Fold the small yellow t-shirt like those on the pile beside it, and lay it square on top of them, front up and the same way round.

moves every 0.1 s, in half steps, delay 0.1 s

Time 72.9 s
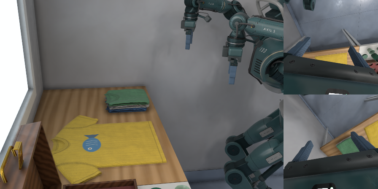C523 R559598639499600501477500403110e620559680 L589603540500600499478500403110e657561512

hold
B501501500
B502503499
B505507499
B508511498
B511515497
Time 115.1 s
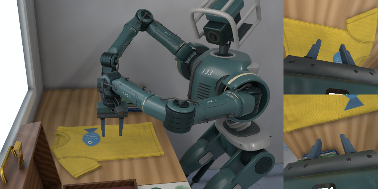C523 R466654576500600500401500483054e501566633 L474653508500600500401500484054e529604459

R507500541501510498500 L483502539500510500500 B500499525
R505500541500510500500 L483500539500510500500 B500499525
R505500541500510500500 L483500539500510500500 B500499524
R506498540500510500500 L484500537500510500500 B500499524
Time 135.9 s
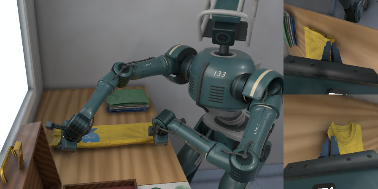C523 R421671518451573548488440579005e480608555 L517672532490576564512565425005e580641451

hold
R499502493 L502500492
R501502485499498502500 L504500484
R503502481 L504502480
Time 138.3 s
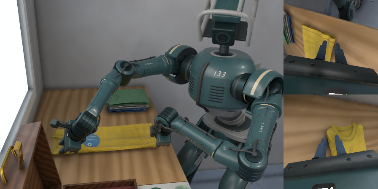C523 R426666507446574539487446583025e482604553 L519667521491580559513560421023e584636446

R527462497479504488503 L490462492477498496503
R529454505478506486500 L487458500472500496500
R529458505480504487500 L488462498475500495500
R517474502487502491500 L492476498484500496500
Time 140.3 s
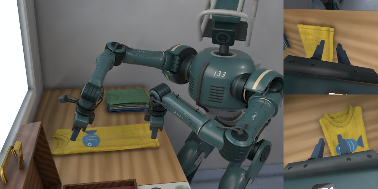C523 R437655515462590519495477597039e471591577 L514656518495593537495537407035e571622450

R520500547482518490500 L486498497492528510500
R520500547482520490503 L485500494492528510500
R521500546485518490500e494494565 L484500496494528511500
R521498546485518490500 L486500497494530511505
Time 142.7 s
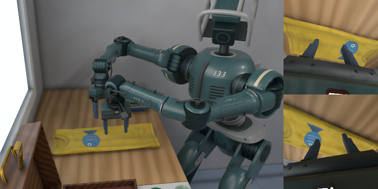C523 R460657558502599483572510569064e477601641 L476657519498598518401501483066e544612481

L498500499499502502500
R500500500
R499500502500500500500
hold
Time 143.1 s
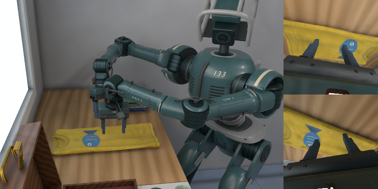C523 R461657558503599483572510569067e477601641 L475657519498598517401500485066e544612481

hold
hold
hold
hold
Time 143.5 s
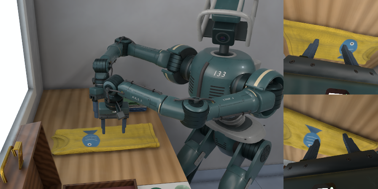C523 R461657559503598483572510568067e477601641 L475657519497598517401500485066e544612481

R501498498
hold
hold
hold
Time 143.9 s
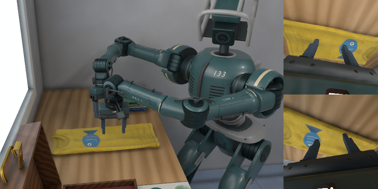C523 R461657558503598483572510568067e477601641 L475657519497598517401500485066e544612481

hold
R501500498 L501500498 B500500499
R500500496 L500500496500498500500 B500500497
R500500491500498500500 L502500492e505496491 B500500496
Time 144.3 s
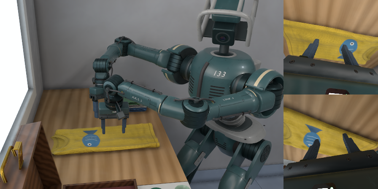C523 R461657558503598483572510568067e477601641 L475657519497598517401500485066e544612481

R499500490 L503500490500498500500e503492490 B500500495
R500502488500496500500 L504500489500498500500 B500500493
R501502485 L505500487500496500500 B500500492
R501500482500496500500 L506500485500496500500 B499500491
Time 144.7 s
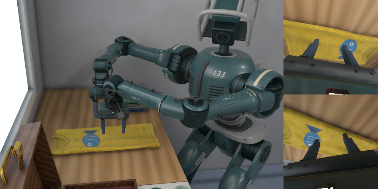C523 R461657558503599483572510569067e477600641 L475657519497598517401500484066e544611480

R500498479500496500500 L505500482500496500500 B499500490
R501498478500496500500e490490481 L506500481500494500500 B499500488
R500500475500494500500e490488481 L507500479500494500500 B500500486
R500500475500494500500e490486476 L509500475500494500500 B500500485
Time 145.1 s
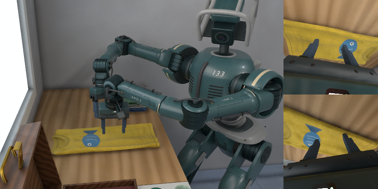C523 R461657558503599483572510568067e477599640 L475657519497598517401500484066e543612478

R501500473500494500500e488494475 L509500475500494500500 B500501484
R501500469500494500500e487496474 L508500473500494500500 B499501484
R500500466500492500500e485496469 L511500472500494500500 B499500483
R500500466499492502500e487494470 L510502469500492500500 B499500482
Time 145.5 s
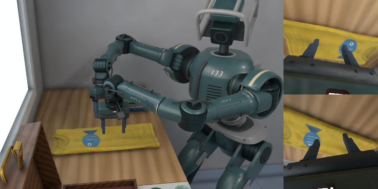C523 R461657558503599483572509568067e479597640 L475657519497598517401500484066e542612475

R500500466500492500500e487494470 L510500469500492500500 B500500480
R501500464500492500500e486494467 L512498466500492500500 B500500479
R501500460500492500500e485494465 L513500464501492498500 B499500479
R501500460500492500500e486492463 L512500466501492498500 B499500478
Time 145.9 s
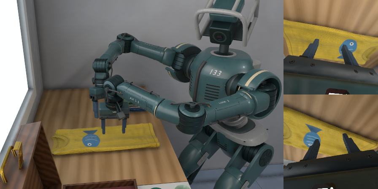C523 R461657558503599483572510569067e480596639 L475657519497598517401500484066e540613472

R502500458500490500500 L513500464500490500500 B499501477
R500500459500490500500 L514500462500490500500 B499501477
R501500457500490500500 L515500460500490500500 B499500476
R503498456499490502500 L514498462500490500500 B499500476
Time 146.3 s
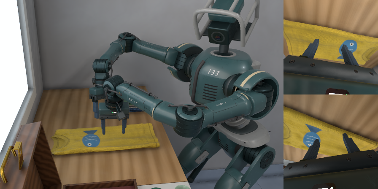C523 R461657558503599483572509569067e482595638 L475657519497598518401500484066e538614469

R502500455498490499500 L512500461500490500500 B499500475
R503500454498490499500 L514500458500490500500 B499500475
R501500453500490500500 L514502458500490500500 B499500474
R501500453499490502500 L515500460500490500500 B499501474
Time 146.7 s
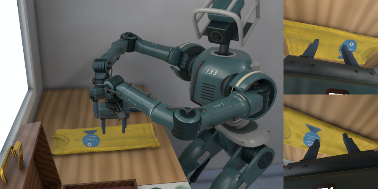C523 R461657558503598483572510569067e484595638 L475657519497598518401500484066e536614466

R503500454500490500500 L516500459500490500500 B499501474
R503500454500490500500 L515500456500490500500 B500500474
R501500453500490500500 L514500458500490500500e523494467 B500500474
R501500453500490500500 L515500460500490500500 B499500474
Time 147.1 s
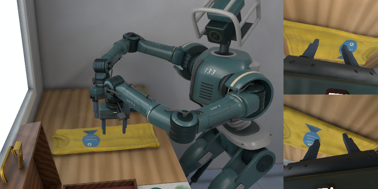C523 R461657558503599483572510569067e487594636 L475657519497598518401500484066e533615463

R503500454500490500500 L516500459500490500500 B499500475
R502500455500490500500 L516500459501490498500 B499500475
R501502457500490500500 L512500461499490497500 B499501475
R502500455499490502500 L513500459498490499500 B499501475
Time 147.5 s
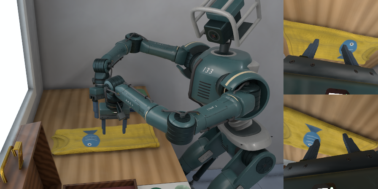C523 R461657558503599483572509569067e490595635 L475657519497598518401500484066e531615460

R503498456499490502500 L514500462500490500500 B499500476
R501500457500492500500 L514500462500490500500 B499500476
R501502457500492500500 L513500464500492500500 B499500477
R501500460500490500500 L513500464500492500500 B499500478
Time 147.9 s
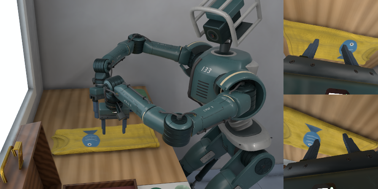C523 R461657558503599483572510569067e494595634 L475657519497598517401500484066e529615458

R503500461500490500500 L512502466500492500500 B499500479
R502500462500492500500 L512500466500492500500 B500501479
R500500463498492499500 L511500467500492500500 B500501480
R499500465498492499500 L510500469500492500500 B499500481
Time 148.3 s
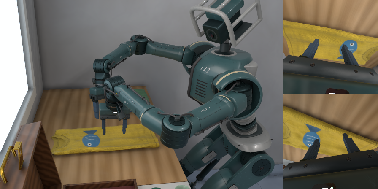C523 R461657558503599483572509569067e497596632 L475657519497598517401500484066e527616456

R501500469500494500500 L511500472500492500500 B499500482
R503498470499494502500 L510500474500492500500 B499500482
R500500470499494502500 L507502474500494500500 B500500484
R501502473500494500500 L508500477500494500500e518494480 B500500485
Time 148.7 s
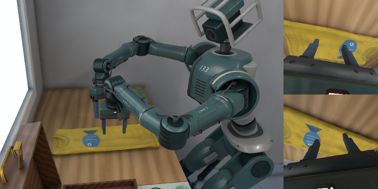C523 R461657558503598483572510568067e500597630 L475657519497598518401500484066e525616455

R502500476500494500500 L508500477500494500500e517494482 B500500486
R502500476500494500500 L507500479e512494486 B499500487
R500500479500496500500e500494479 L505500482500496500500 B499500489
R501500482500496500500e498494478 L506500485500496500500 B499500490
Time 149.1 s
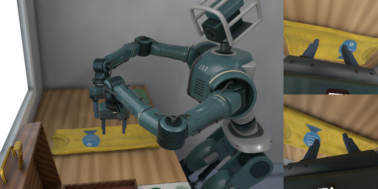C523 R461657558503598483572510569067e502597629 L475657519497598517401500484066e524615454

R499498486e498494483 L506498485500496500500 B500500491
R500502487500498500500e497504485 L505500487 B500500492
R500500488500498500500 L502500492500498500500 B500500494
R500500491 L502500492 B500500496
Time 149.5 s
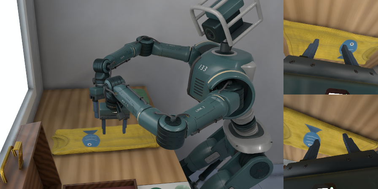C523 R461657559503598483573510568067e504597628 L475657519497598517401500485066e524615454

R501500494500498500500 L501500494500498500500 B500500497
hold
hold
L500500500
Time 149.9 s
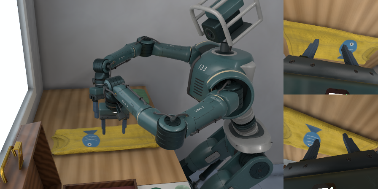C523 R461657558503598483572510568067e504597628 L475657519497598518401500484066e524615453

hold
hold
R503506499501514498500 L496506500
R504512497500526496500 L492510502
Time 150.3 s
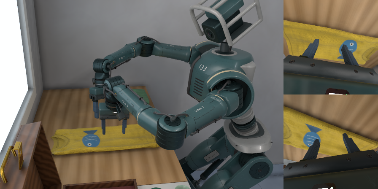C523 R461657558503598483572510569067e504597628 L475657519497598517401500484066e524615453

R505514498501532494500 L489514503
R504514500501534494500 L491514504
R505512498501534494500 L492514502
R505512498501532494500 L490512501
